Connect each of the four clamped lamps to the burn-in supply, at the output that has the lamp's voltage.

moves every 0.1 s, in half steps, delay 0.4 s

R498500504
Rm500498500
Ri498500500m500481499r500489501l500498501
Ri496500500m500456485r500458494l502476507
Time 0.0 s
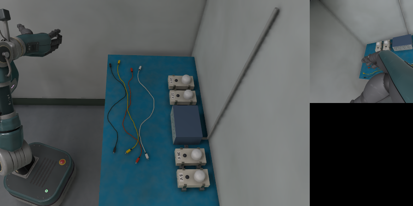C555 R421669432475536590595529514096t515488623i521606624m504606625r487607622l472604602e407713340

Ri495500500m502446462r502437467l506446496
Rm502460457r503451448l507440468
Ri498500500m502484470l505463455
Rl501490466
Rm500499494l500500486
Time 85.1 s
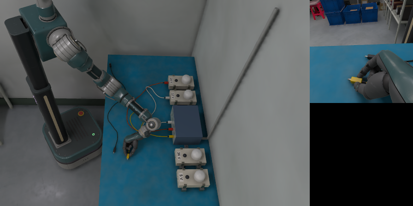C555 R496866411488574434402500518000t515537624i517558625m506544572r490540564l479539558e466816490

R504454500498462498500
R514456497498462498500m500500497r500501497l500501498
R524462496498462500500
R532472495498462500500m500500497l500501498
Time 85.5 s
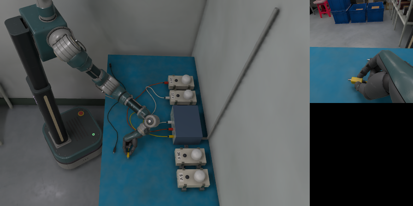C555 R496859411497574433400500504000t514538624i516558625m506544568r490540560l479539555e460819496

R538482494498462498500
R539488492498462498500m500501498r499501499l500501499
R539492492498462498500
R539496492498462498500
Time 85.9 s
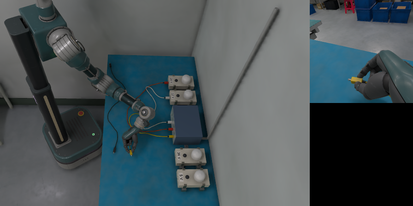C555 R501851410516574435403501477000t514538624i516558625m507544565r490541557l479540552e453822499

R542498494500462498500r500502499
R541498492500462498500
R541498492498462498500
R543496492498462498500
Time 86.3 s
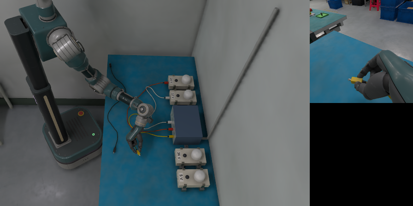C555 R511849409534573441413501451000t514538624i516558625m507545563r490542556l478541551e449824498

R543496492500462498500
R541498490500462498500
R541502492498462498500
R541504492498462498500
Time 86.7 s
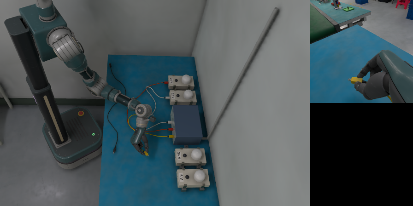C555 R521849407549573452430501429000t514538624i516558625m507545563r490543556l478541551e446825494

R542508494500462498500
R542514494500462500500
R540518496498462498500
R538520496498462498500
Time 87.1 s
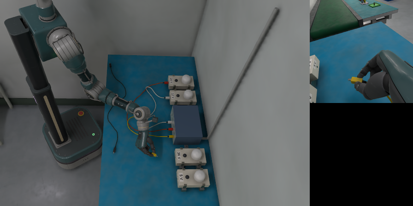C555 R531850406561572467452501412000t514538624i516558625m507545563r490543556l478541551e443827487

R536522499500462498500
R534522499500464498500
R522518500500476500500
R510508501500490500500
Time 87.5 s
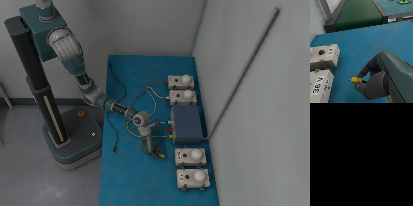C555 R540853405568572485478500402000t515538624i516558625m507545563r490543556l478541551e440827477

R502502502
hold
R498498500
hold
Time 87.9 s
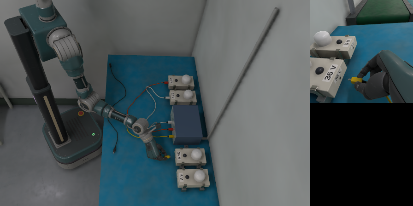C555 R547858406570572499499500400000t515538624i516558625m507545563r490543556l478541551e439826469

R500498500
R506496499500500504500
R514494499499502508500
R520494498499504508500
R518496500499504508500
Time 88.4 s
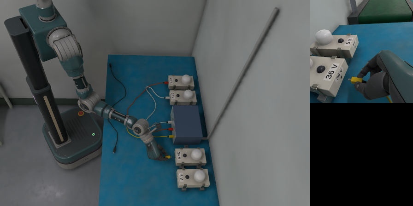C555 R547858406570572500499500400000t515538624i516558625m507545563r490543556l478541551e439826469

R512496503
R508496501
R506498501e507494489
R506498501
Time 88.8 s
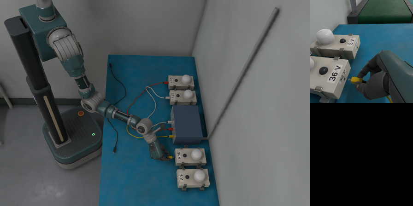C555 R551858405566575498497500400000t515538624i516558625m507545563r490543556l478541551e445824469

R508500503
R513498507
R515498509
R517498510t507530486
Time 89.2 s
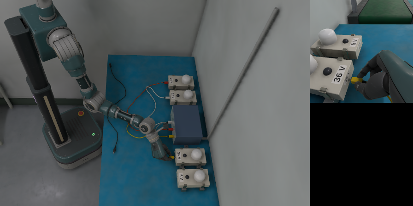C555 R553858405565576497497499400000t514538624i516558625m507545563r490543556l478541551e447823468

R519500512
R519500512
R515498513
R515500515
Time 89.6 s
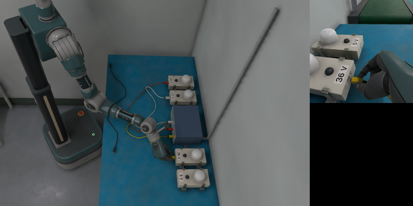C555 R554857406565576497496499400000t514538624i516558625m507545563r490543556l478541551e449822468

hold
hold
Rt509527487
hold
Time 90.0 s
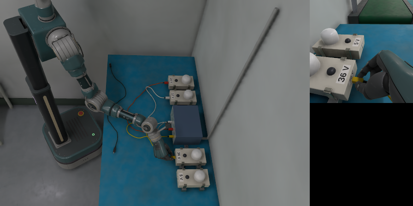C555 R555858406565576496495499400000t513539623i516559626m507545563r490543556l478541551e450822469

R513500511
R506498503t506529486
R497498494
R495498494
R496498498t505523490i505474489
R498498502t502508497i502491497
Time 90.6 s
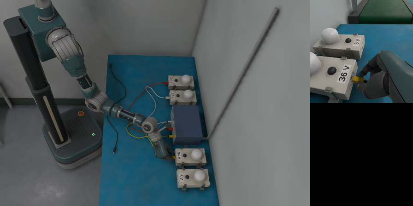C555 R555858406565576497496499400000t513540623i515560626m507545563r490543556l478541551e450822469

R500498502t500500499i500501500
Rt500499500i500501500
R500498502t500499500i499502500
Rt500499500i499502500
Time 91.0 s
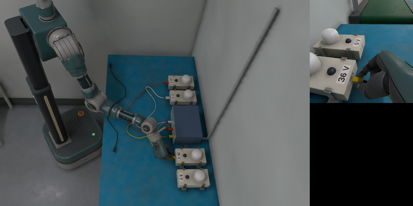C555 R555857406565576497497499400000t512539623i516560626m507545563r490543556l478541551e449822468

Rt501494500i500505500m500500502r500499501l500499501
Rt502492500r500499502l501498503
Ri500501500m500499507r500498506l501498505
Rt502497501m500499504r500499504l500499503
R490484501m500499506r500499507l500500502
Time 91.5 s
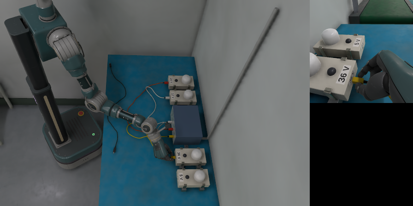C555 R555857406565576497497499400003t512536624i515563626m507545563r490543556l478541551e449822468

R476464502500498500500m500500505r500499505l500500502
R460450520500490500500m499500505r500499503
R444450546500478498500r500500502
R436464568500470498500m500500501r500500501l501500502e409520491
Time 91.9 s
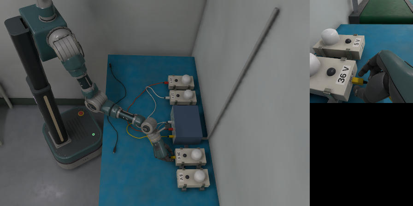C555 R555857405565576497497499400011t514528624i515565626m507544569r490541561l478539555e448822468

R438482584500468500500e405516493
R441496592500468500500e409510499
R443500594500468500500l500500501e409504495
R443500594500468500500e404490463
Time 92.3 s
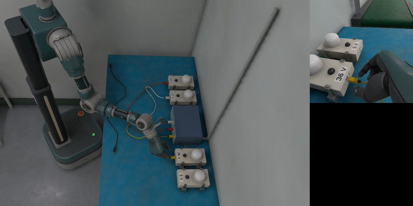C555 R546848412565575504507499400011t515528625i515565626m506543574r490540566l478539557e434826468

R443500594500468500500e405474431
R443502594502468500500e411460414
R443502596502468500500e425452411
R445502596502468500500e440448417
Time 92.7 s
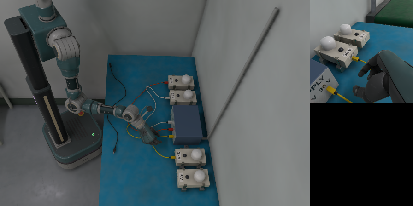C555 R534847432562576519529499404011t515528625i515565626m507544574r490540566l479539559e414827466

R445502596500468500500e450454439
R445502596500466500500e461456446
R443500596500466500500e466464459
R443500596502468500500e469472475
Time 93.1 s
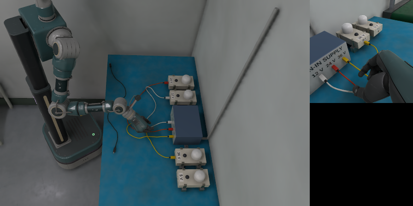C555 R522847452557576532550500413011t515528625i515565626m507544574r490540566l479539559e398818450

R445500596502468500500e473480489
R445502596500468500500e477484490
R445502596500468500500e483486492
R445502596500468500500e489488491
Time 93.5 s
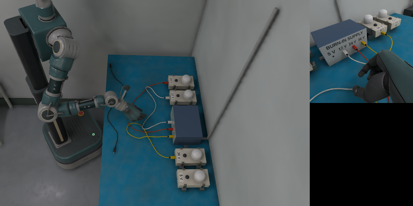C555 R510847472548576544568500427011t515528625i515565626m507544574r490540566l479539559e390811443

R447500596500468500500e493492493
R445500596500470500500e499496494
R445500596500470500500
R445502596500468500500
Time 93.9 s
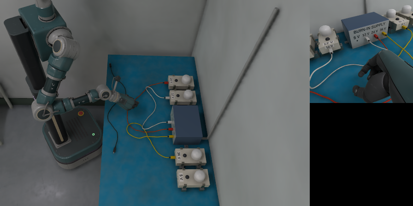C555 R498847493537575554583500444011t515528625i515565626m507544574r490540566l479539559e385809443

R447500596502468500500
R447500596500468500500
R447500596500468500500e527514505
R445502596500470500500e531518507
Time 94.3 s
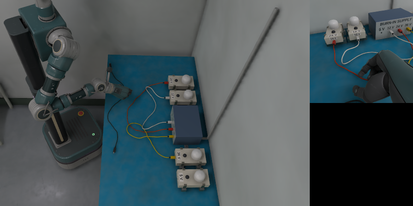C555 R486847513524576561593500464011t515528625i515565626m507544574r490540566l479539559e385809443

R445504596500470500500e531522513
R447510596500468500500e534526521
R449522593500468502500e537526525
R454540583500468502500e544524518
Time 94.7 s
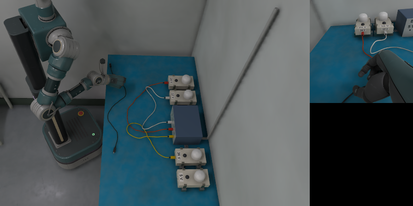C555 R474847533510575565599499486011t515528625i515565626m507544574r490540566l479539559e389812445

R462550568500470500500e553520509
R474542545500476500500e548514501
R486524523502486500500
R495510509
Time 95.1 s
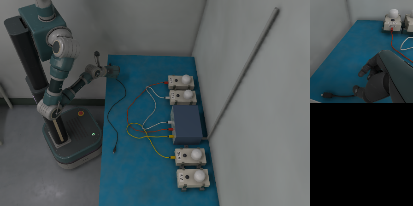C555 R462850553494575565600500509011t515528625i515565626m507544574r490540566l479539559e396818451

R498502504500498500500
hold
hold
hold
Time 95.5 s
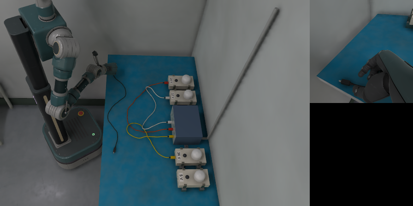C555 R457858561485575564597499523011t515528625i515565626m507544574r490540566l479539559e402820451

hold
hold
R500502502
hold
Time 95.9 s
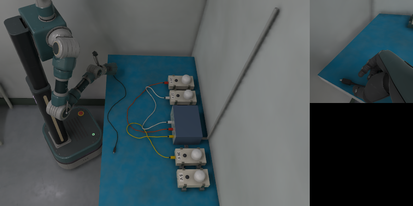C555 R457858561485575564597499524011t515528625i515565626m507544574r490540566l479539559e403820451

hold
R498502502
R497512514
R497522528500502500500
R496530539
R496532541e503516536
R495530533e514512523
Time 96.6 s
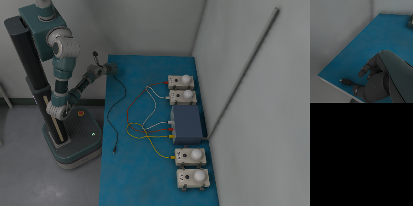C555 R457858562485575564597499524011t515528625i515565626m507544574r490540566l479539559e403821452

R498524520e515508511
R497516508e514504503
R498510502e514500497
Re508500497
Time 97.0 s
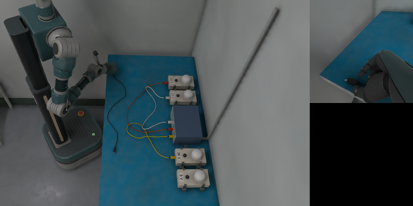C555 R457864570485575564597499523011t515528625i515565626m507544574r490540566l479539559e403824459

Ri500500499
hold
Rt497500500
Rt497499500
